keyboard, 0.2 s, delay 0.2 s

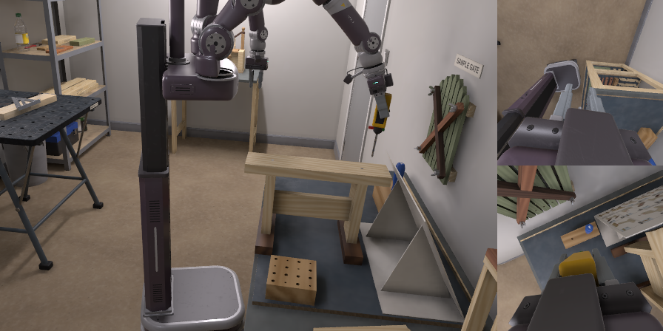R 461 371 1320, 37 92 -13, -32 0 -95, 46. L 57 440 1890, 1 100 0, 98 -1 -19, 30. Base. Camera 1572, 2 41 91, 100 -6 0

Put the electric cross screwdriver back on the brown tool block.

R> d29 f35 w10 q3 x10
